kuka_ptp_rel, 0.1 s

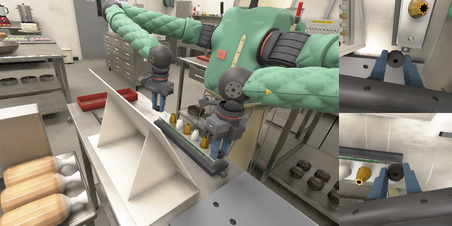R joints 102 28 -107 127 -89 74 -106, 548 18 934, 1 0 -100, 39 -92 0, 28. L joints 110 74 -118 136 86 -80 146, 528 350 933, 1 1 -100, -100 7 -1, 29. Torso joints 640. Camera 889 602 1273, -50 -73 -47, -84 53 7

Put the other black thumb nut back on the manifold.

R: PTP_REL {A1 0.18, A2 -0.71, A3 0.27, A4 0.92, A5 -0.02, A6 0.13, A7 -3.02}
R: GRIP(23.2)
L: PTP_REL {A1 0.76, A2 -0.53, A3 -0.48, A4 1.33, A5 0.48, A6 0.20, A7 -0.95}
L: GRIP(23.6)
SET_torso({t1 -4.0})
